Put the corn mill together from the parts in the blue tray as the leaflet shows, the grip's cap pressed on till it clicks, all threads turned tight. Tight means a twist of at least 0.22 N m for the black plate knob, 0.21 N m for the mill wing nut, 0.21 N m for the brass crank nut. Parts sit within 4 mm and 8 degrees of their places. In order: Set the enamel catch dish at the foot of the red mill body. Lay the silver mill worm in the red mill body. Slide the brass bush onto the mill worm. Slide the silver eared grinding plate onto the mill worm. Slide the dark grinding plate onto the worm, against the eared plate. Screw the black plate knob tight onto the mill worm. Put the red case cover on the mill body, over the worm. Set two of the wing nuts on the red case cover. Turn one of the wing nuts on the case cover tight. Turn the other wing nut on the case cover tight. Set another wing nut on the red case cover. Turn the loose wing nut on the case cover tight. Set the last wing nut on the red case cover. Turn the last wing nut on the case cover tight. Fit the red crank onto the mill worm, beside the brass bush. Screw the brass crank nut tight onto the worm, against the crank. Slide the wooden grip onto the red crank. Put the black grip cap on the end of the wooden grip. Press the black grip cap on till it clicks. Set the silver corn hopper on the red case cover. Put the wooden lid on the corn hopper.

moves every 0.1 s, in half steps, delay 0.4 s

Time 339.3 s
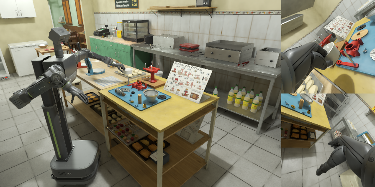C525 R397638517500600500600500498081t513490603i518589604m503590605r489590602l476588586e308627510 L453657726544590493410544501000t514467604i518456605m506457605r491464547l482465542e347612762

L623544530501484497500
L613540525501486497500
L598534522501488497500
L575526516501490497500
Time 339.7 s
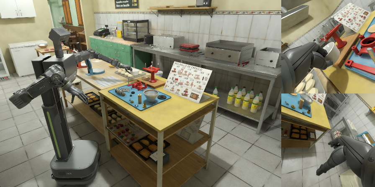C525 R397638517500600500600500498081t513490603i518589604m503590605r489590602l476588586e308627510 L475665737545589498411544487000t514467604i519457605m507457605r491464547l482465542e368614756

L549516511
L527508504
hold
hold
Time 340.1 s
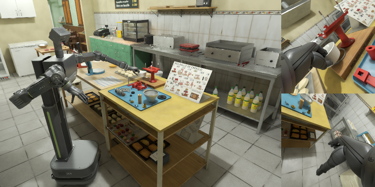C525 R397638517500600500600500498081t513490603i518589604m503590605r489590602l476588586e308627510 L491672741545589501412544481000t514467604i519457605m507457605r491464547l482465542e381618748

hold
hold
hold
hold
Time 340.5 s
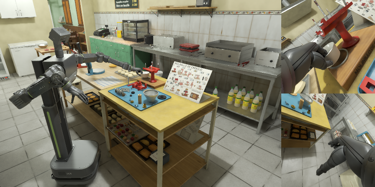C525 R397638517500600500600500498081t513490603i518589604m503590605r489590602l476588586e307627510 L498674743546589502413545479000t514467604i519457605m507457605r491464547l482465542e388620742

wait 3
L499498498
L502498493501498502500
L505500490
L506500489503500503500
L506502487t502477489i497514493
